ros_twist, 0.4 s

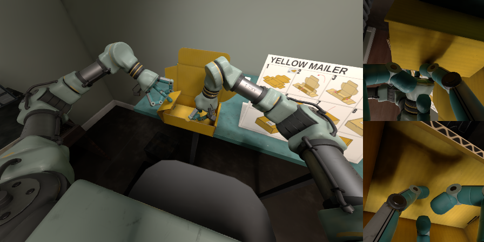R 494 58 16, 2 15 -99, 11 98 15, 10, tips 0 1 146, 16 9 108, -17 9 108. L 481 198 106, 4 -72 -69, 75 48 -45, 10, tips 0 2 147, 16 -9 109, -16 -9 109. Base. Head 17 49. Camera 98 25 442, 63 19 -75, 30 -96 0

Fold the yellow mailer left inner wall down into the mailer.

right_twist: {linear: {x: -0.001, y: 0.001, z: 0.001}, angular: {x: 0.00, y: 0.00, z: 0.00}}
right_gripper: {position: 0.025}
right_thumb: {thumb_x: 0.000, thumb_y: 0.001, thumb_z: -0.003}
right_index: {index_x: 0.000, index_y: 0.000, index_z: 0.000}
right_middle: {middle_x: 0.000, middle_y: 0.000, middle_z: 0.000}
left_twist: {linear: {x: 0.025, y: 0.182, z: 0.029}, angular: {x: 0.02, y: -0.19, z: -0.17}}
left_gripper: {position: 0.010}
left_thumb: {thumb_x: 0.000, thumb_y: -0.003, thumb_z: -0.001}
left_index: {index_x: 0.000, index_y: -0.001, index_z: -0.003}
left_middle: {middle_x: 0.000, middle_y: 0.000, middle_z: 0.000}
cmd_vel: {linear: {x: 0.000, y: 0.000}, angular: {z: 0.000}}
head: {pan: 0.00, tilt: 0.00}
